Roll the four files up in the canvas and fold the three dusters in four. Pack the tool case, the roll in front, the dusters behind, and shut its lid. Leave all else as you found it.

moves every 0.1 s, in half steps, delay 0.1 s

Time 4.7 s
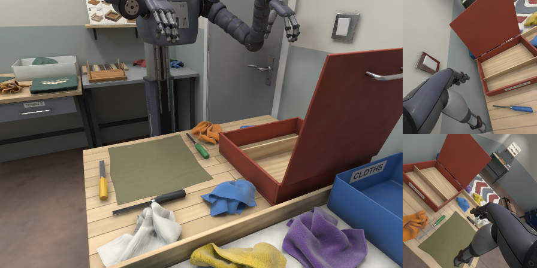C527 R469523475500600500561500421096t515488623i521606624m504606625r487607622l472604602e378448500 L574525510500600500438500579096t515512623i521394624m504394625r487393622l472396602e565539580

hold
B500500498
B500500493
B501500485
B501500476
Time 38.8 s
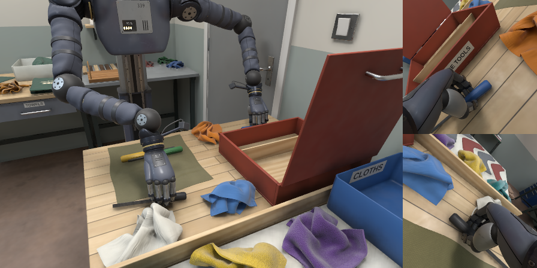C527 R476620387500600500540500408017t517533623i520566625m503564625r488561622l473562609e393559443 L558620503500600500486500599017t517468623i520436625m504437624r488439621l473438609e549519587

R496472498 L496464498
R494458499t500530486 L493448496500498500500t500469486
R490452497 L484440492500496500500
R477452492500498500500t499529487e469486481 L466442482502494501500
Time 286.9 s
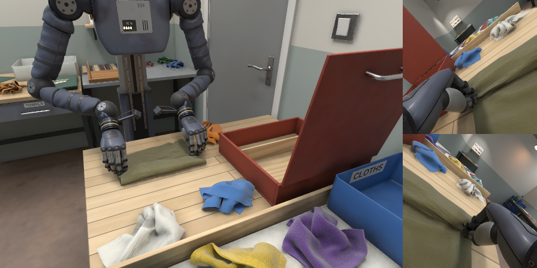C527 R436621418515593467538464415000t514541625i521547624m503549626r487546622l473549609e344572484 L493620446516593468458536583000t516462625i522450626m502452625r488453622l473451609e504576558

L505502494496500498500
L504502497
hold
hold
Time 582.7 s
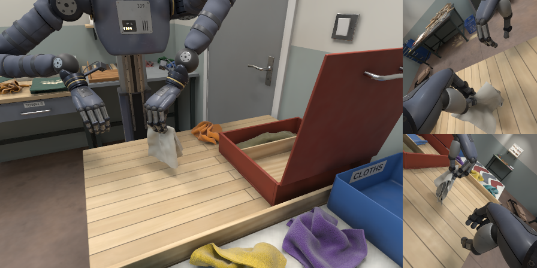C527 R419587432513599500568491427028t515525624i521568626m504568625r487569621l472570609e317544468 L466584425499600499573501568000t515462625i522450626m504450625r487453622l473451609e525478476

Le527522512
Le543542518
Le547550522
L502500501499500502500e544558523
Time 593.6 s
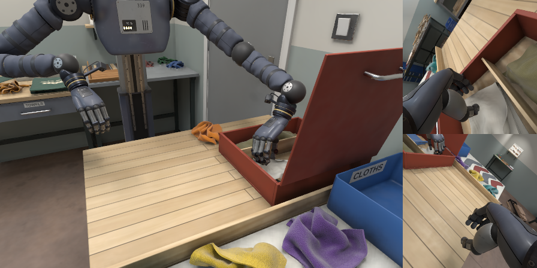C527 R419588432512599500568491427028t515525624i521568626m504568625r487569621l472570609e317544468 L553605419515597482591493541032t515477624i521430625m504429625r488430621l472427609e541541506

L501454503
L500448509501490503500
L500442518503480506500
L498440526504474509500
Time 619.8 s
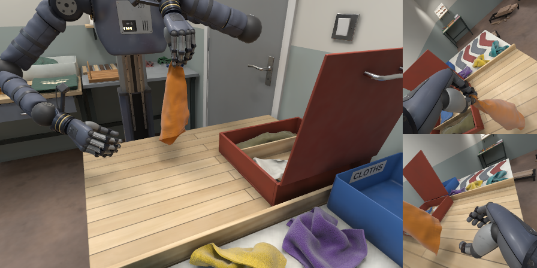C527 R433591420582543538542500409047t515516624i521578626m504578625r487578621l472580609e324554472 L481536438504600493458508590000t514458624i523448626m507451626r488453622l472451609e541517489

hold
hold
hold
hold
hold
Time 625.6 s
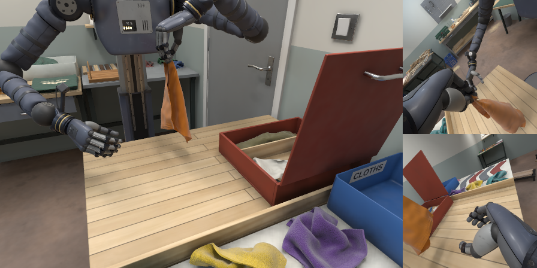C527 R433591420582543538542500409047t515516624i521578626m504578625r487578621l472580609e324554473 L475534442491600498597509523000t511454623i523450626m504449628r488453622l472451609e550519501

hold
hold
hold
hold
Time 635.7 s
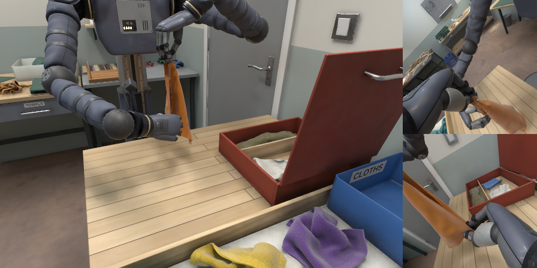C527 R476583430500547588600500500000t515541624i523551626m505549627r487547622l472549609e392551435 L475534442491600498597509523000t511454623i523450626m504449628r488453622l472451609e550519501

hold
hold
hold
hold
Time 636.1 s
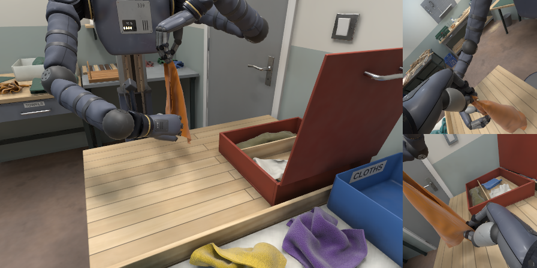C527 R476583430500547588600500500000t515541624i523551626m505549627r487547622l472549609e392551435 L475534442491600498597509523000t511454623i523450626m504449628r488453622l472451609e550519501

hold
hold
R494498499496504503500 L504500502500494500500
R488496496494506503500 L505500503500488500500
R485494494491508504500 L505500503502484501500
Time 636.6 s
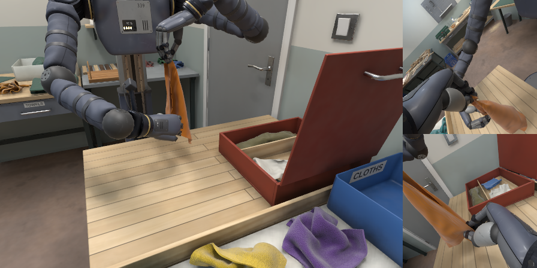C527 R476582429501549587600502498000t515541624i523551626m505549627r487547622l472549609e389552435 L475534442491600498596509526000t511454623i523450626m504449628r488453622l472451609e550518502

R483492493491508504500 L505500503502484501500
R481494492491510504500 L508502502502482501500
R480492494491510504500 L510502503502480501500
R480490494488510505500 L510502503502478501500
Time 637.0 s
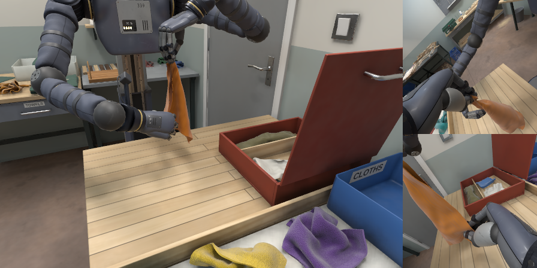C527 R472581428505555583599505491000t515541624i523551626m505549627r487547622l472549609e381552434 L477534442490600498591510540000t512454623i523450626m504449628r488453622l472451609e552518506

R479488493487512507500 L510502503502476501500e512492520
R479488493487512507500 L511504501502474501500e512490520
R477488492487512507500 L511504501502474501500
R477488492487514507500 L510506503502474501500
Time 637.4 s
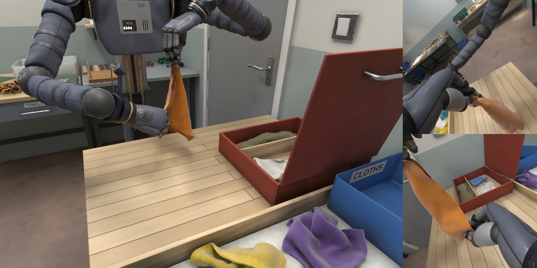C527 R467579426509563577598508481000t515541624i523551626m505549627r487547622l472549609e372551434 L479535443490599498582509556000t512454623i523450626m504449628r488453622l472451609e555517510

R477486492487514507500 L510508503502472501500
R476484494487514507500 L508508502502472501500
R476482494485514508500 L509508500502472501500
R476482494485514508500 L509508500503470499500
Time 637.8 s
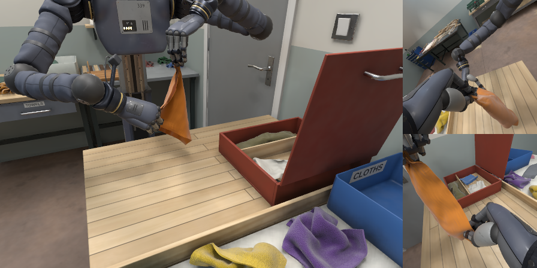C527 R463576424513570570595511471000t515541624i523551626m505548626r487547622l472549609e362549434 L481537443490599497571509570000t512454623i523449626m504449628r488453622l472451609e557517514

R478482495485514508500 L509508500503470499500
R478482495485516508500 L510510498502470501500
R478480495485516508500 L509510500504468502500
R479480493485514508500e466474496 L509510500504468502500
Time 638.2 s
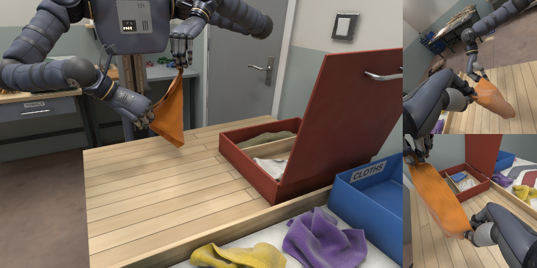C527 R458572422517580558590512458000t515541624i523551626m505548626r487547622l472549609e354545434 L483539443490599497550508586000t512454623i523449626m504450628r488453622l472451609e557517516

R478480495486514509500 L507512499502468501500
R478480495486516509500 L505514498502470501500
R480478496485516508500 L505514498502470501500
R481478497484514509500 L506512497502470501500
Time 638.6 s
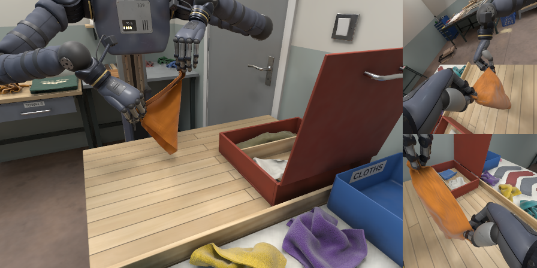C527 R454569421518586548584512448000t515541624i523551626m505548626r487547622l472549609e348540433 L485541443490599496532507594000t512454623i523449626m504449628r488453622l472451609e557519517

R481478497484514509500 L506512497503470499500
R483478498485514508500 L504514497503470499500
R483480498485514508500 L504514497502470501500
R485480499486514509500 L504514497502470501500
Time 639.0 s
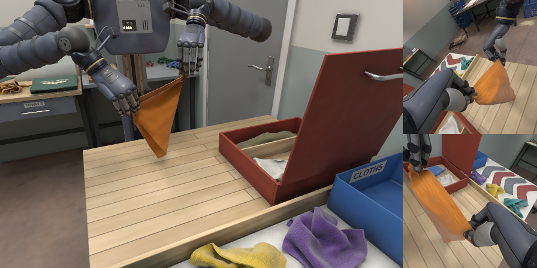C527 R450564420517592535577510438000t515541624i523551626m505548626r487547622l472549609e345537432 L486544442490599496510505599000t512454623i523449626m504449628r488453622l472451609e556521515

R485478499486514509500 L504514497502472501500
R487478500487514507500 L502514496502474501500e490502481
R487480500487512507500 L502514496504474500500
R487482500487512507500 L501512494503474499500
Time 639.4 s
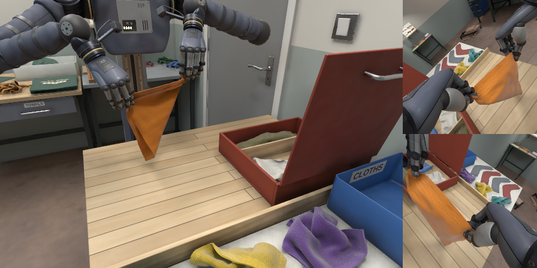C527 R447560419515596524570507429000t515541624i523552626m505548626r487547622l472549609e345535431 L486547441490599495490504599000t512454623i523449626m504449628r488453622l472451609e554522511

R489482499487512507500 L501512494502476501500
R491482500489510508500 L500512496502478501500
R493484501489510508500 L502512496503478499500
R493484501490510506500 L502510496503480499500
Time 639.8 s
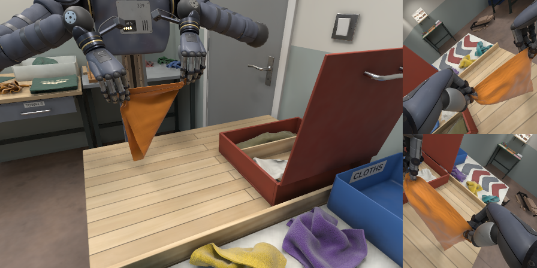C527 R444556418511598515563504423000t516541624i523552626m505548626r487547622l472549609e346533430 L486550440490599495472502596000t512454623i523449626m504449628r488453622l472451609e551524507

R491484500491508504500 L499510497502482501500
R491486500491508504500 L499510497500484500500
R494490499493508505500 L501510498501486498500
R497494501496504503500 L503506499501490498500
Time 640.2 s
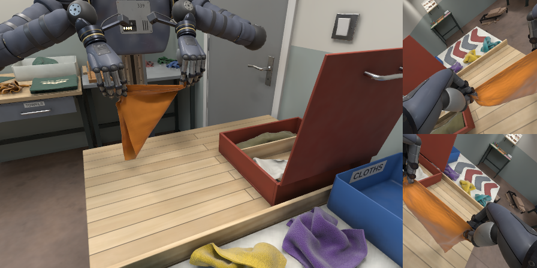C527 R443553418509599507558500418000t516542624i523552626m505548626r487547622l472549609e348532428 L486552439490599495460501592000t512454623i523449626m504449628r488453622l472451609e548526504

hold
hold
hold
hold
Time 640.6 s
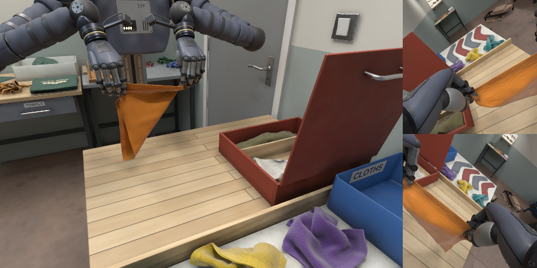C527 R443552418508599506557500418000t516542624i523552626m505548626r487547622l472549609e348532428 L486553439491599495457501590000t512454623i523449626m504449628r488453622l472451609e548526503

L502500501
hold
hold
hold
hold
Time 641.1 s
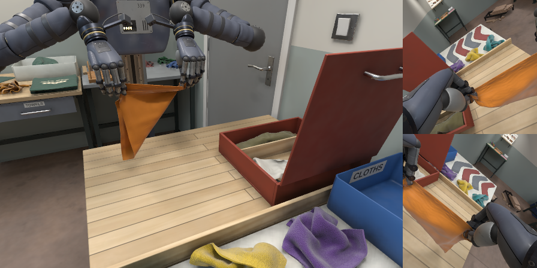C527 R443552418508599506557500418000t516542624i523552626m505548626r487547622l472549609e348532428 L486553439491599495457501590000t511454623i523449626m504449628r488453622l472451609e548526503

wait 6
Lm502515491
hold
hold
hold
hold
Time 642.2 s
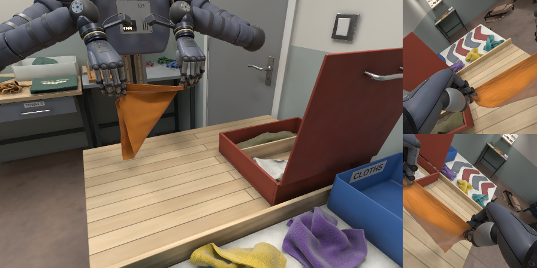C527 R443552418508599506557500418000t516542624i523552626m505548626r487547622l472549609e348532428 L486553439491599495457501590000t511454623i523449626m501450627r488453622l472451609e548526503

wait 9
Lm504514492
hold
hold
hold
R498494499 L504506502497500505500
R500490500 L502512501496500512500
R502486501498500499500 L502516501495500513500
R504484502 L502520501493502514500
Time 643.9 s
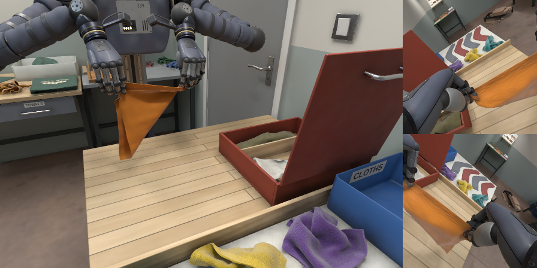C527 R443551418509600505557499418000t516542624i523552626m505548626r487547622l472549609e349532428 L486555439484598492457500590000t511454623i523449626m501450627r488453622l472451609e549529507

R504482502497500501500 L500522500491502518500
R504480505497500501500 L497522501492500520500
R506480505498500499500 L497524501492500520500
R507478504498500499500 L496526498489500521500
